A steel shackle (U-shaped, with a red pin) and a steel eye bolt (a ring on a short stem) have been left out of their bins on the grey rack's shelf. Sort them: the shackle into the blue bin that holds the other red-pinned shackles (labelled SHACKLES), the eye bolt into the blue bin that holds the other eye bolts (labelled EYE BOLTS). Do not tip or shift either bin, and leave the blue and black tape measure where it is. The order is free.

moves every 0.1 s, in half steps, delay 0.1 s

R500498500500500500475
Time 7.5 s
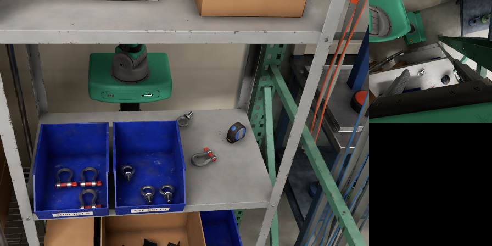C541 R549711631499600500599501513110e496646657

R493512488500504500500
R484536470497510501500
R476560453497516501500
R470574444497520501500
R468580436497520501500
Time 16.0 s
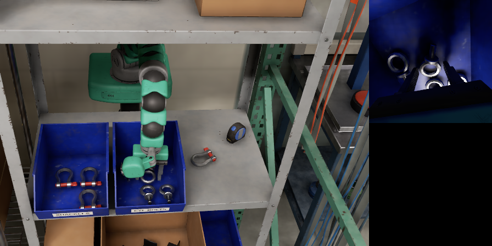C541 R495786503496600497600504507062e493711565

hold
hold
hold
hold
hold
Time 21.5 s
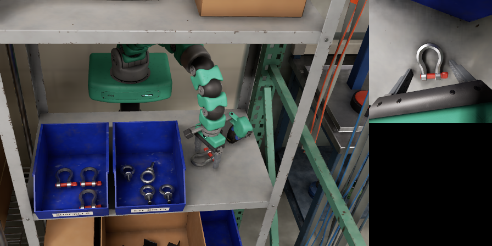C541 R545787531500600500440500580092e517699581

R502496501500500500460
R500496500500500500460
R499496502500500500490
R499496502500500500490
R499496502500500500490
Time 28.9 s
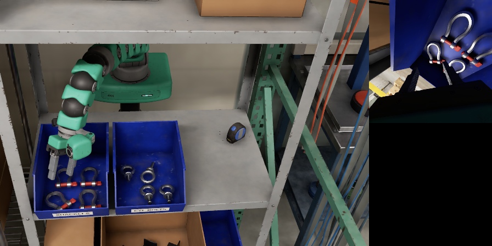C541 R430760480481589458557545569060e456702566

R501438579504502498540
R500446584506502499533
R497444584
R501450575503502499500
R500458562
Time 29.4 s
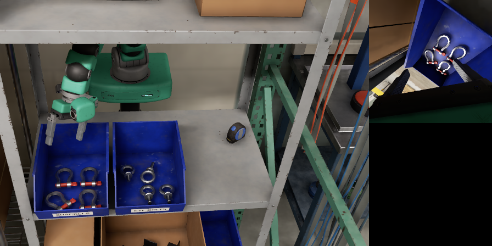C541 R430744500481590460558543569110e450681587

R500472540
hold
R498496503500502500500
hold
hold
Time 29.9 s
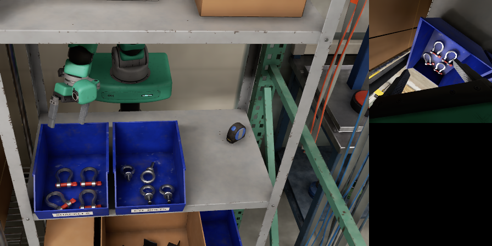C541 R430738509480590461558543569110e447674596

hold
hold
hold
hold
hold
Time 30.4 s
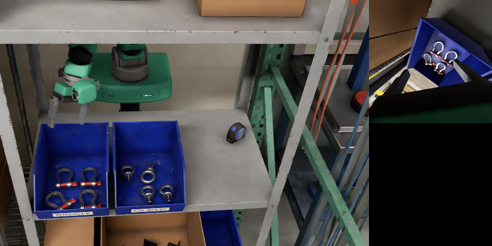C541 R430738509480590461559543569110e447674596

hold
hold
hold
hold
hold
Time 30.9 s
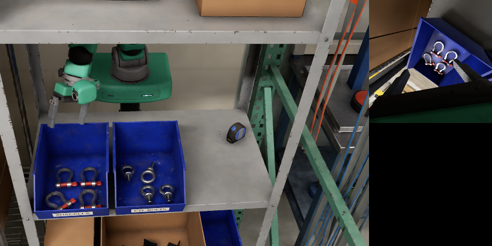C541 R430738509480590461559543569110e447674596

done
